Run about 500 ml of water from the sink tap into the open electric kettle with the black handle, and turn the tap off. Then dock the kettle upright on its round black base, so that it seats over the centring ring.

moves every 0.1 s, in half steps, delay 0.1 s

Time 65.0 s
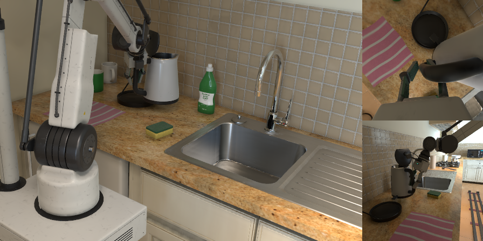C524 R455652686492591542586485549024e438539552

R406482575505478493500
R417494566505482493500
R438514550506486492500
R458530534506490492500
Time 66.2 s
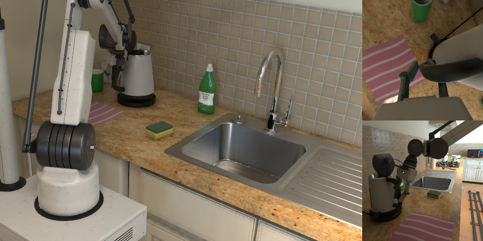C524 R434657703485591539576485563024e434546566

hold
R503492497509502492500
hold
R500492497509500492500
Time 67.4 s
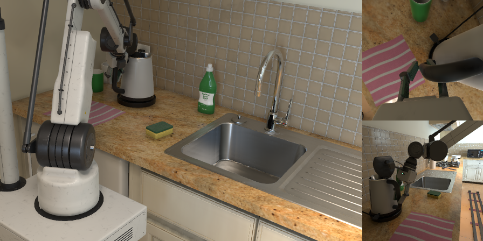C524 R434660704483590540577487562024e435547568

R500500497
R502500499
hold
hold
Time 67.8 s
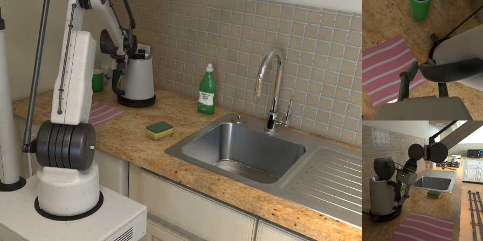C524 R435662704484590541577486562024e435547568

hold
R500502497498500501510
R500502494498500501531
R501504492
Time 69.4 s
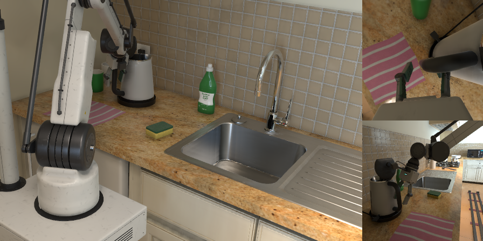C524 R436658700484590540577486562056e435544563

R525406465
R520400459
R512400453
R500406445
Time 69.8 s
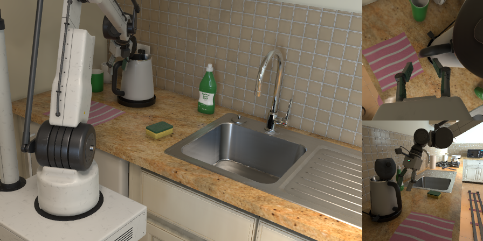C524 R440643695483590540577487562056e435540554

R488410439
R481420440
R479430447
R483450462
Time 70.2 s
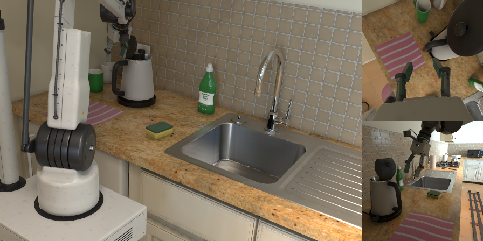C524 R438625683484590540577486562056e433534535

R488466474
R494484487
hold
hold
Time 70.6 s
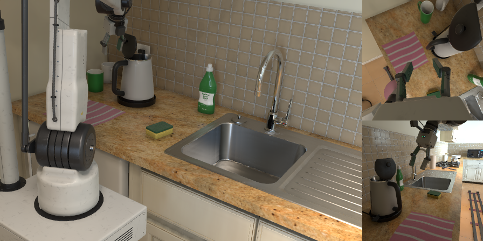C524 R436619679484590540577486562056e432533531

R500500500
hold
hold
hold
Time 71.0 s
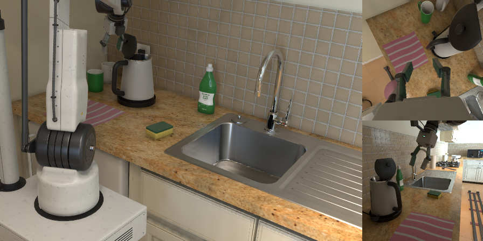C524 R436619679484590540577486562056e432533530

hold
hold
hold
hold
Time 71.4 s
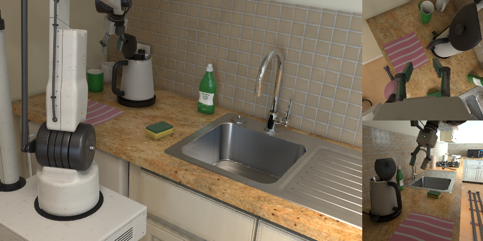C524 R436619679484590540577486562056e432533530

hold
hold
hold
hold
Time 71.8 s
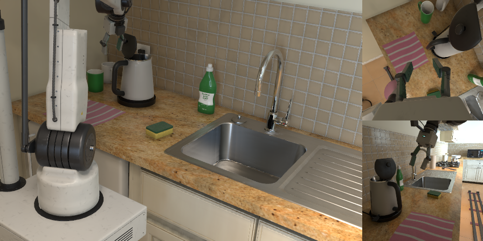C524 R436619679484590540577486562056e432533531

hold
hold
hold
hold
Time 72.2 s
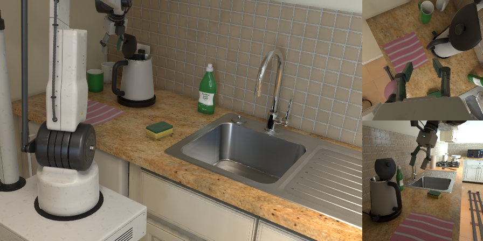C524 R436619679484590540577486562056e432533531

done
